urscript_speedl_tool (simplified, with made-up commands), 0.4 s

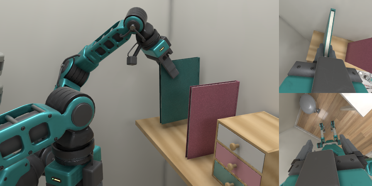R -109 386 424, 0 100 0, -40 0 -92, 94. L 105 250 906, 56 80 22, 43 -5 -90, 17. Camera 1522, 0 33 94, 100 0 0

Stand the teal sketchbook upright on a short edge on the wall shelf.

right: speedl(in_tool([0.000, 0.000, 0.000, 0.00, 0.00, 0.00]), a=5)
right: rq_move(0)
left: speedl(in_tool([0.000, 0.005, 0.011, -0.05, -0.01, 0.23]), a=5)
left: rq_move(255)
